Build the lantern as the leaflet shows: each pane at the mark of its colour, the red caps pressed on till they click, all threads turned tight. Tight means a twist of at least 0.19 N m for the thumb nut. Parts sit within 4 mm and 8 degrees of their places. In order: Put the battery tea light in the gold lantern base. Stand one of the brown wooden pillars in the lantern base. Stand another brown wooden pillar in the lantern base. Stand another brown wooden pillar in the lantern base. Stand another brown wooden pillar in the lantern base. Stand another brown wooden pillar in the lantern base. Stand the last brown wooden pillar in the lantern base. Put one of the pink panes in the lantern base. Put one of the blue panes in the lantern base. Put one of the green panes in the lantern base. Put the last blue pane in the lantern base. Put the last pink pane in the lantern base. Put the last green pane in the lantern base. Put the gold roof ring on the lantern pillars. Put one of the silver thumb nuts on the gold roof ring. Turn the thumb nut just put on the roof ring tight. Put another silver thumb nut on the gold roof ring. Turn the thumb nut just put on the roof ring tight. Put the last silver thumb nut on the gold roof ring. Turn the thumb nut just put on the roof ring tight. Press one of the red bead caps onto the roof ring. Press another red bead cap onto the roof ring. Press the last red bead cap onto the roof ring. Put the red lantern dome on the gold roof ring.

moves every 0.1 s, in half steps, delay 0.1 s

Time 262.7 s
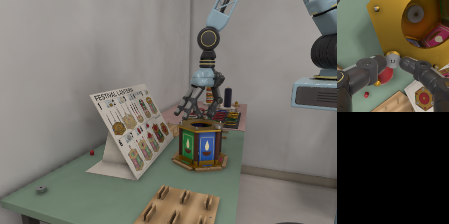C513 R538548460500600499401500483017t500479675i530603672m500519678r470609670e596379450

R502502501500606500500
R502502501501606498500
R502502501501606498500t500503499i500501499
R502502501500606500500
R502502501500604500500
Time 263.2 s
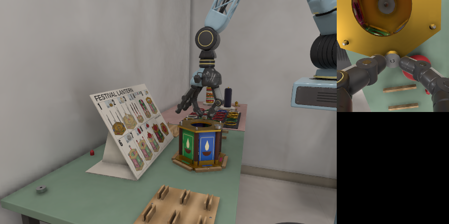C513 R538548460500600500429500570017t500479676i530607670m500518677r470610669e595380439

R502502501500604500500
R501504498500606500500t500505498
R501502498500606500500e492516441
R500502500501606498500
R500504500501606498500
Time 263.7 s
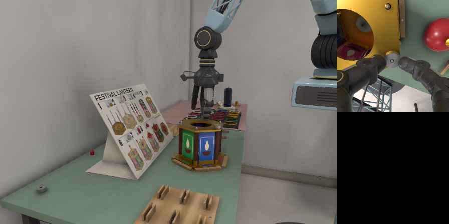C513 R538548460500600499515501599015t500479675i530608669m500518677r470610669e594383426

R500504500500606500500
R502504501502604501500
R500502500503604499500
R500504500501606498500
R500504500500606500500
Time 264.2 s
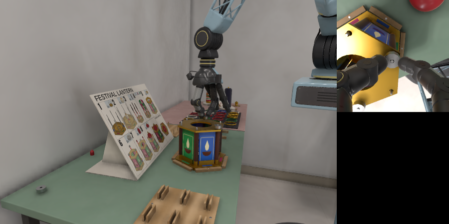C513 R538548460500600500588500547014t500481675i530608669m500518677r470610669e593389412

R502504501500604500500e492536437
R502504501500602500500
R500504500500590500500
R500504500500554500500
Rt500501500m500494498
